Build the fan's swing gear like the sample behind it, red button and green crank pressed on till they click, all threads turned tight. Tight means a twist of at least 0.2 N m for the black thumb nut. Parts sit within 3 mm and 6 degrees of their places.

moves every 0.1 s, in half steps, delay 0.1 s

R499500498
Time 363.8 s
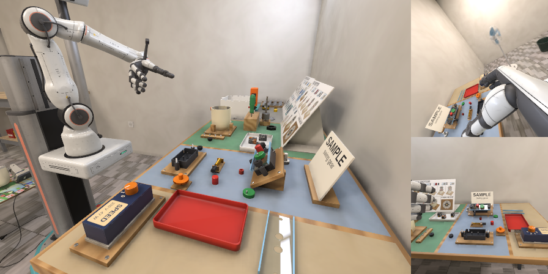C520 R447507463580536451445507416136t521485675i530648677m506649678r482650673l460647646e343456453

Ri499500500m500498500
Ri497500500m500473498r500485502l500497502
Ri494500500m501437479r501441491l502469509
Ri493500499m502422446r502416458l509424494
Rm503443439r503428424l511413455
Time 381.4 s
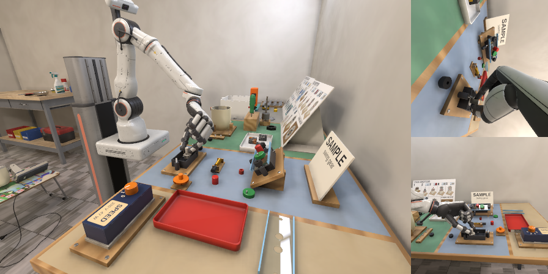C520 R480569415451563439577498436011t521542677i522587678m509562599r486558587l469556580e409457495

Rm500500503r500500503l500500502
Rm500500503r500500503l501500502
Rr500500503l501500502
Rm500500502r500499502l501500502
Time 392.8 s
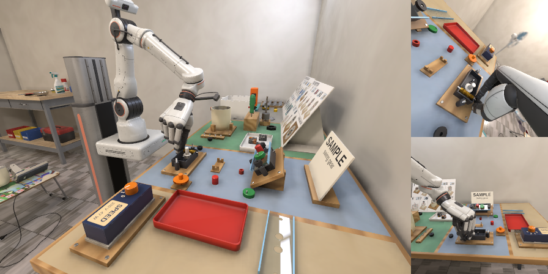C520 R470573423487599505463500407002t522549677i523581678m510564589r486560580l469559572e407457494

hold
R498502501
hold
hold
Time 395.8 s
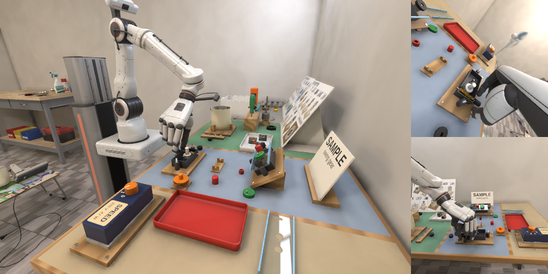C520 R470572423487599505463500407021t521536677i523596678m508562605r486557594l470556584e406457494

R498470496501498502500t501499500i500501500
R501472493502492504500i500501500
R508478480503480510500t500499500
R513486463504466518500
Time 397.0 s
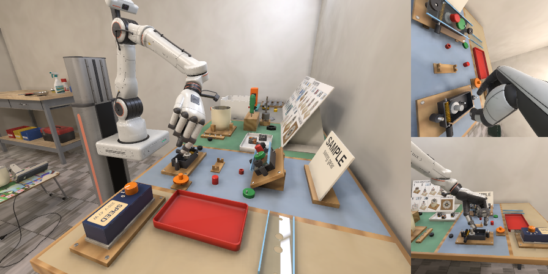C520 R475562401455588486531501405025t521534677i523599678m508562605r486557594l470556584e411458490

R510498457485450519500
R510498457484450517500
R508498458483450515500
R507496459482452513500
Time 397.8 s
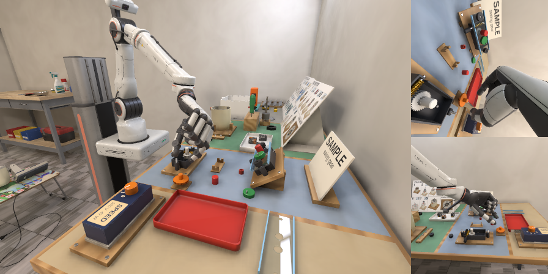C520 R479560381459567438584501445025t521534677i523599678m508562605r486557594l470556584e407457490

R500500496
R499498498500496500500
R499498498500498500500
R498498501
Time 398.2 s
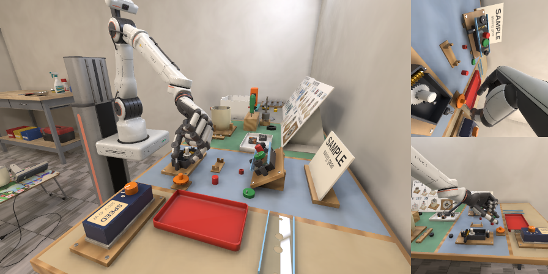C520 R480560379463565434587500451025t521534677i523599678m508562605r486557594l470556584e407457490

hold
hold
hold
R496510495
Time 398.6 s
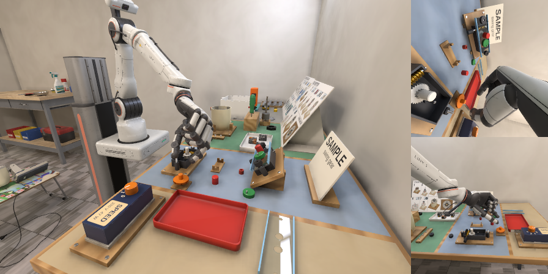C520 R480559379463565434587500451025t521534677i523599678m508562605r486557594l470556584e406457490

R492524488
R489534483
R489536483
R490534489
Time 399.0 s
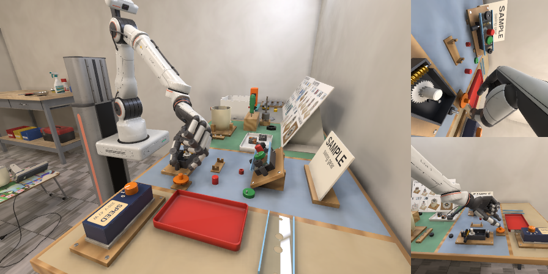C520 R478565377463565434587500451025t521534677i523599678m508562605r486557594l470556584e409457488

R495530494
R496524497
R497518499m499500501
R498510501
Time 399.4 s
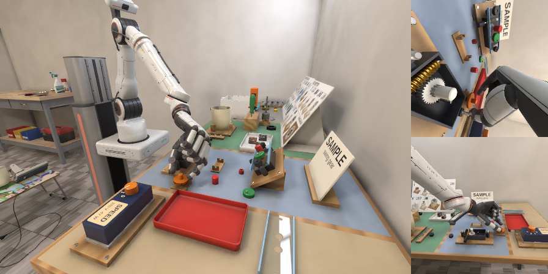C520 R477571375463565434587500451025t521534677i523599678m508562605r486557594l470556584e412459484

Ri500501500
Rm499500500
hold
Rt500504500i500498500
Rt500506500i500496500
hold
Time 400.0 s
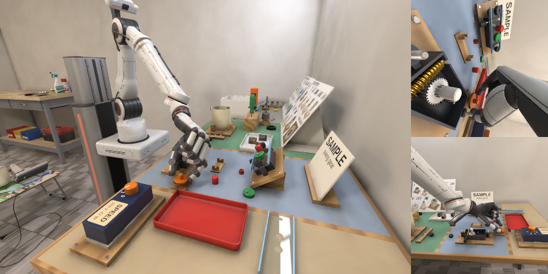C520 R477572375463565434587500451025t521534677i524599678m506562606r486557594l470556584e413459484

Rt500505500i500496500
Rt500505500i500496500
hold
Rt500504500i501496500m499500500
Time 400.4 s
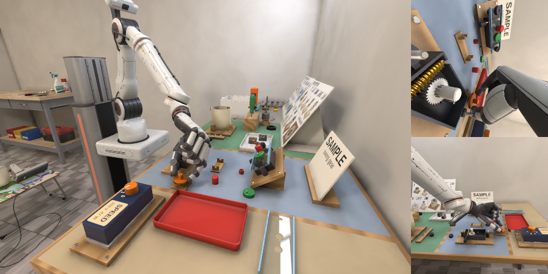C520 R477572375463565434587500451016t521542677i524596678m506561605r486557594l470556584e413459484

Rt500504500i501496500
Rt500504500i501496500
Rt500504500i500496500
Rt499504500i500495500m499501501
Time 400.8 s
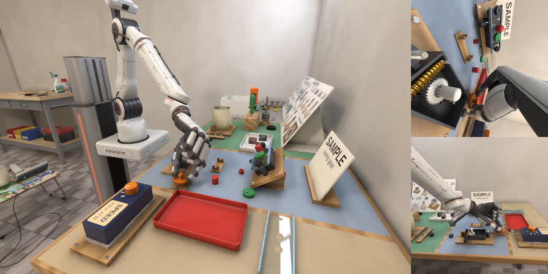C520 R477572375463565434587500451009t522547677i526592679m506561605r486557594l470556584e413459484

Rt499504500m500501501
Rt500505500i499494500m501501501
Rt500505500i498494500
Rt501502499i498497498m501500500
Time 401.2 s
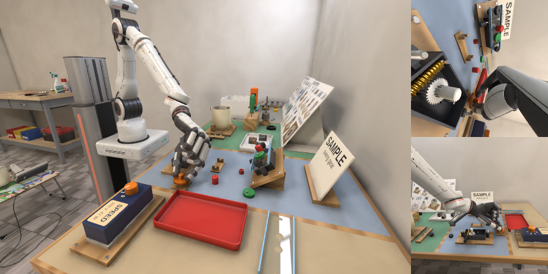C520 R477572375463565434587500451003t521551677i526588679m506562605r486557594l470556584e413459484

Rt501503498i499495497m501500497r500500497l500500498
Ri499498498m501499495r500500496l500500496
Rt501506499i500497500m501500495r500500496
Ri500497500m501500495r500500496l501501497
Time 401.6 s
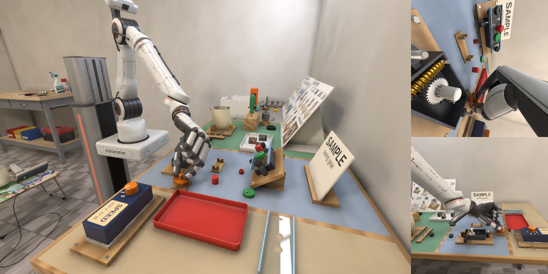C520 R477572375463565434587500451000t521552676i524584677m507562603r486557591l470556582e413459484

Ri500497500m501500496r500501497l501501498
Ri499497499m501500497r500501497l500501498
R500496500
R500484500t500505499
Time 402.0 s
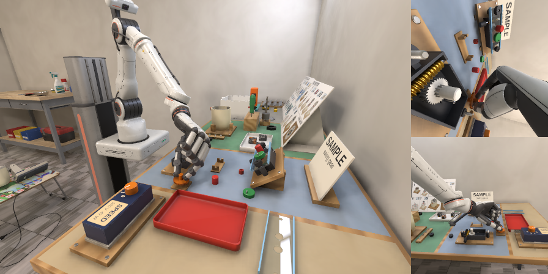C520 R477572375463565434587500451000t521553677i523584678m509562598r486558587l470557579e413459484

R500470500
R498460501
R498460501
R498466501
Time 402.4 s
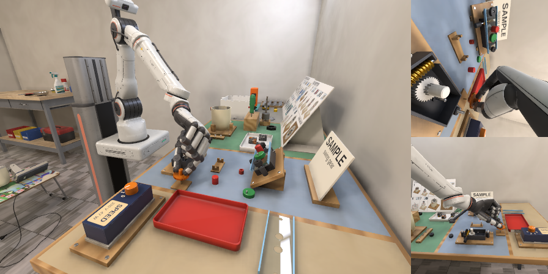C520 R477567375463565434587500452000t520553677i523584678m509562598r486558587l469557578e410458486

R499476503500502500500
R498478514500504500500
R497478530500506500500
R497482557500508500500
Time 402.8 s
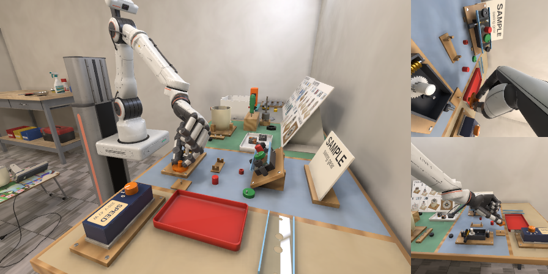C520 R477561376463565434587500450000t520553677i523584678m509562598r486558587l469557578e407457489

R497488580500512500500
R497490593500516500500
R496490596501516502500
R497494584501514502500
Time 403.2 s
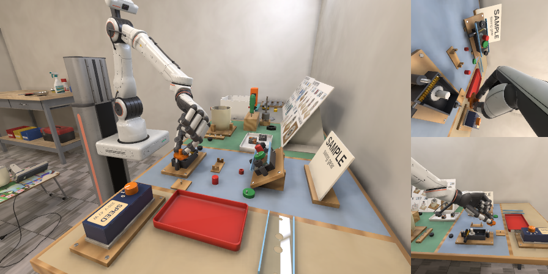C520 R477558392458565437583499444000t520553677i523584678m509562598r486558586l469557578e401456496

R498500568501512502500
R498510541501510502500
R499516516
R499516503503502501500
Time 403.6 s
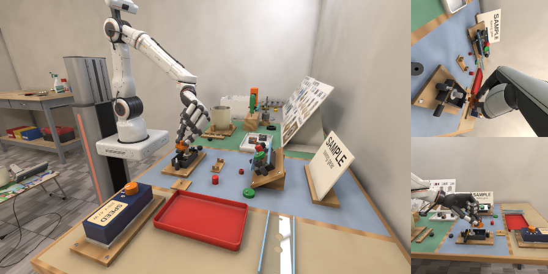C520 R476558407453565440578499437000t520553677i523584678m509562598r486558586l469557578e399456498

R498510501
hold
R500500500
R500500500
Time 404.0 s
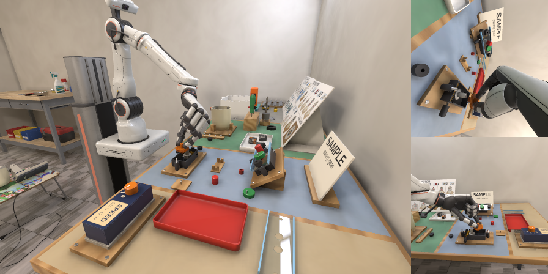C520 R476560407452565441577500437000t520553677i523584678m509562598r486558586l469557578e401456497

hold
hold
hold
R500504504492500497500
R499510507487500495500
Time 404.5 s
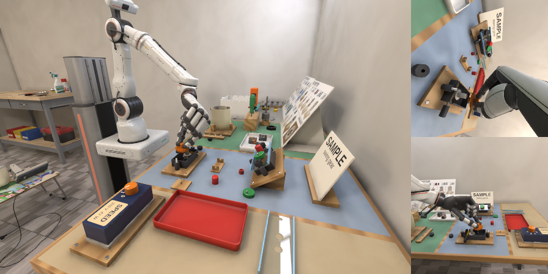C520 R476560407452565441577500437000t520553677i523584678m509562598r486558586l469557578e401456497

R501516506489500496500
R501518502
R498520501
R497520499
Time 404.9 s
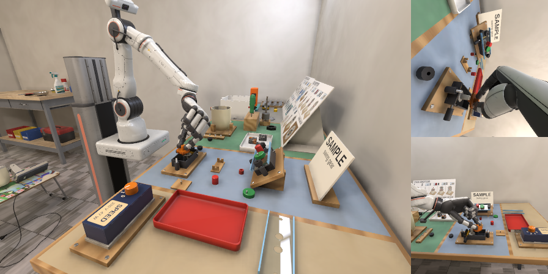C520 R476563408454563437577493437000t520553677i523584678m509562598r486558586l469557578e404456496

R498516501
R498514501
R500512500
R499510498
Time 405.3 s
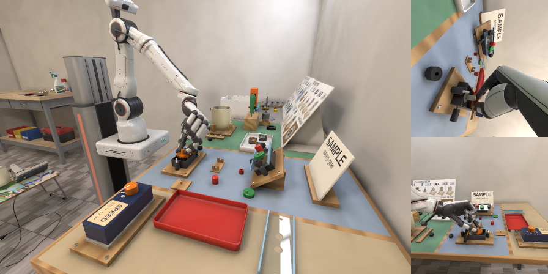C520 R476567408454562437577494437000t520553677i523584678m509562598r486558586l469557578e406456495

R499506498
R498504501
hold
hold
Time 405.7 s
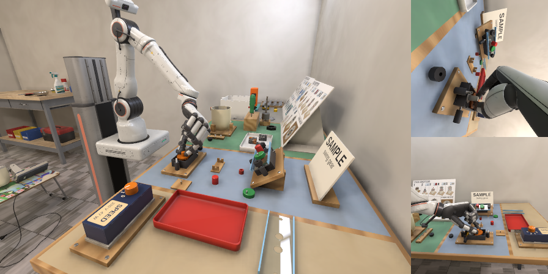C520 R476569408454562437577494437000t520553677i523584678m509562598r486558586l469557578e408457495

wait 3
Rt500502499i500498499
Rt500501500i500499500
Rt500499500i500501500
Rt500498500i500502500
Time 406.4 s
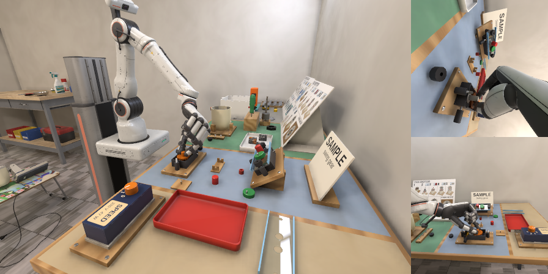C520 R476569408454562437577494437000t520553677i522585678m509562598r486558586l469557578e408457495

Rt500498500i500503500
Rt500497500i499503500
Rt501491500i499506500m500500503r500500503l500500502
Ri499504500l501499503
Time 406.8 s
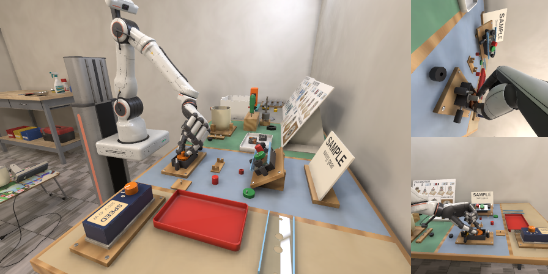C520 R476569408454562437577494437003t520550677i523587678m509562598r486558586l469557578e408457495

Ri499502500m500500503l501498504
Rt502495500m500500503r500500503l501499504
Rt501499500m500500503r499500503
Rm500500503
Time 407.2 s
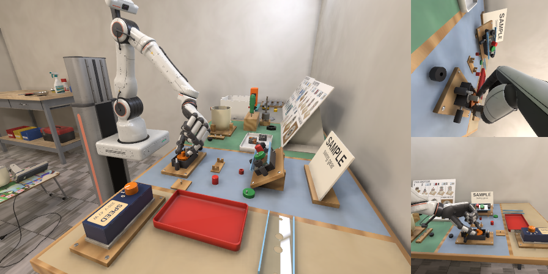C520 R476569408454562437577494437013t521542677i522591678m509562601r486558590l470555582e408457495

Rm499500503r500499502l500500501
Rr500499502
Rt500501500
R500490500t500494500i500505500
R500472500t500489500i500508500
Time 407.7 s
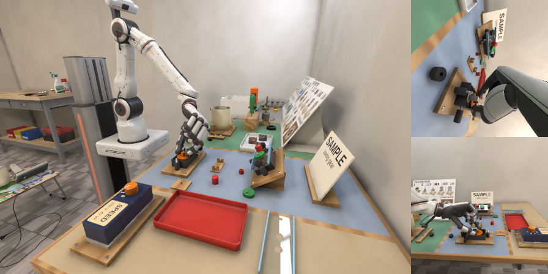C520 R476569408454562437577494437012t521542677i521591678m509562605r486557594l470555584e408457495

R502462504t500491500
R503464505t500496500i500505500m499500500
R505472506t500499500i500503500
R509474505t500494500i500508500
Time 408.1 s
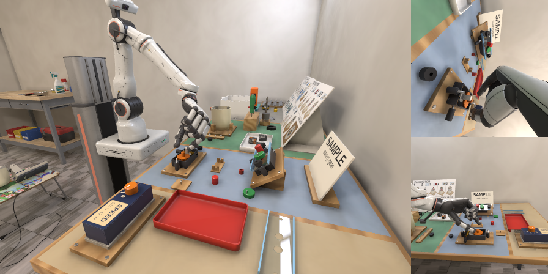C520 R477563409454563437577493437026t521533677i522598678m508562605r486557594l470555584e403456497

R520482486504498498500t500488500i500513500
R536490456507496496500
R548498430509496496500
R555502417508496494500
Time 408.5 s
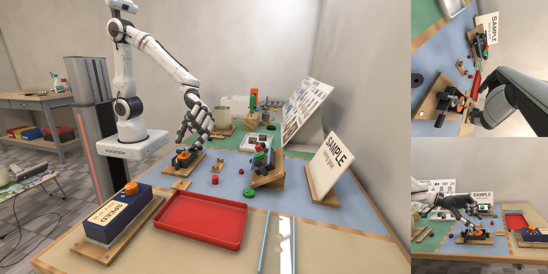C520 R481559405455565438578494438041t521523677i522610678m508562605r486557594l470555584e404456496

R557504412508496494500
R557504412508494494500i499500500m501500500
R555504413507494492500
R557504412509494491500
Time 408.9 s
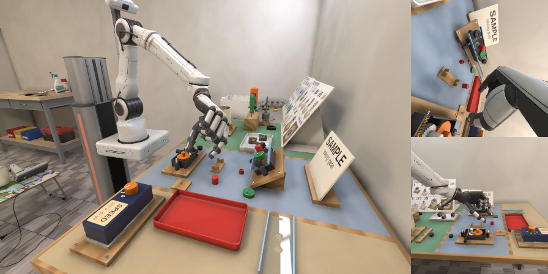C520 R494560387458570442579497439044t521521677i522612678m508562605r486557594l470555584e416459487

R555504413509492491500
R557502412507492492500
R557502412507494492500
R557502412507494492500
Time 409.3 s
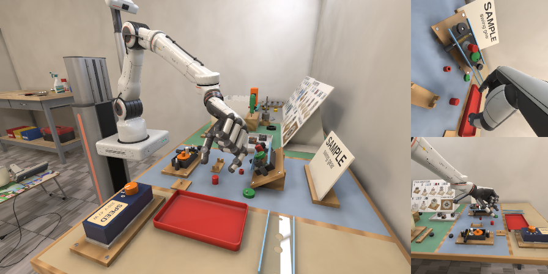C520 R507562368464576446581498442045t521521677i521612678m509562605r486557594l470555584e427465475

R556502410507494492500
R556504410508494494500
R555504413508494494500
R555502413507494492500
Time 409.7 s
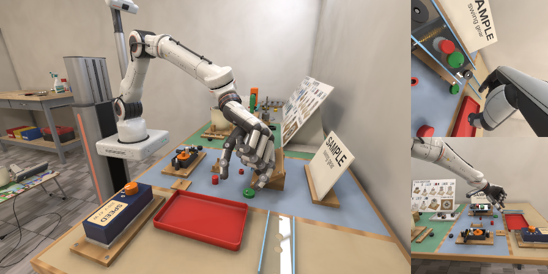C520 R519563349468581451583500444045t521521677i521612678m509562605r486557594l470555584e437476462

R552502419507496492500
R545502429505496493500
R536502442504496494500
R525500461502496495500
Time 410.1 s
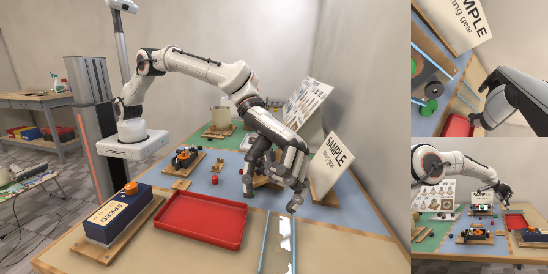C520 R531565332472585457584501446045t521521677i521612678m509562605r486557594l470555584e447494448

R515500477
R507498488
R504498494
hold
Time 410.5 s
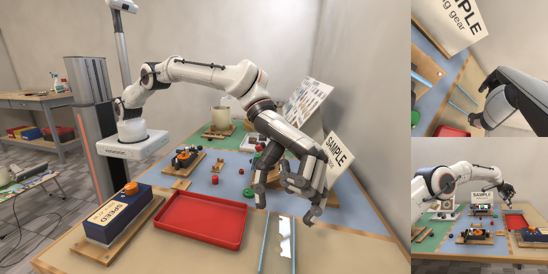C520 R535565326474587457585500448045t521521677i521612678m509562605r486557594l470555584e450505442

hold
hold
hold
hold
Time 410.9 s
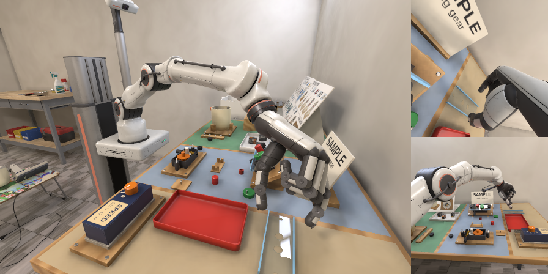C520 R535565325474586457585499448045t521521677i521612678m509562605r486557594l470555584e450505442

R496508495
R491520491
R487532486
R487534486
R490534489
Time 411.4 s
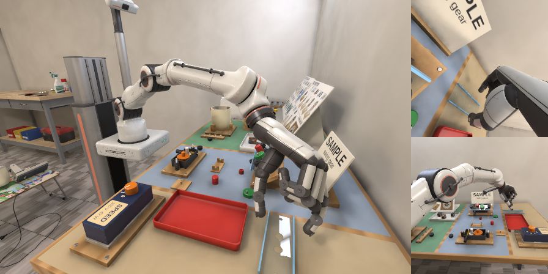C520 R534569323474586457585499448045t521521677i521612678m509562605r486557594l470555584e450506441

R495530494
R496522497
R496516500
R498508501
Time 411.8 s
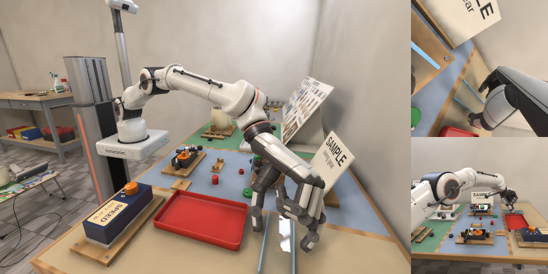C520 R532576321474586457585500448045t521521677i521612678m509562605r486557594l470555584e450509439

hold
R499498503
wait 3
Rt500506500i500495500
hold
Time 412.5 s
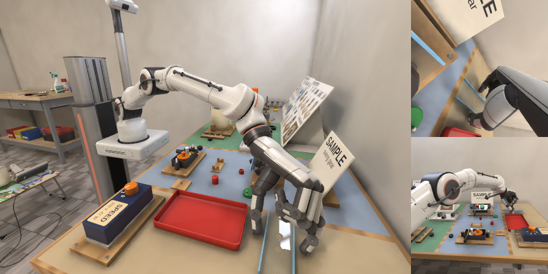C520 R532578321474586457585499448045t521521677i521612678m509562605r486557594l470555584e450509439

Rt500506500i500495500
Rt500505500i500495500
Rt500505500i500495500
Rt501505500i500495500
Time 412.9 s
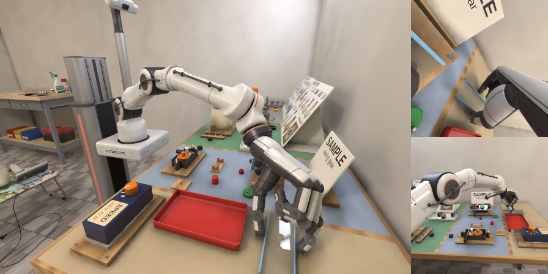C520 R532578321474586457585499448035t521527677i522606678m509562605r486557594l470555584e450509439

Rt501502500i500498500
Rt501506499i501495499m500500497r500501497l501501498
Rt501507499i501493499m500500495r500500496l501501496
Rr500500496
Rt500508499i500491499m500500495r500500496l501501496
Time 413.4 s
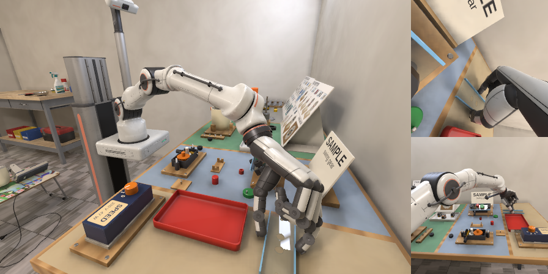C520 R532578321474586457585499448032t521529677i522604678m509562602r486557591l470556582e450509439

Rm500500496r500500496l501501497
Rm500500496r500501496l501501497
Ri501492499m500500496r500501496l500501497
Rm500500496r500501496l500501497
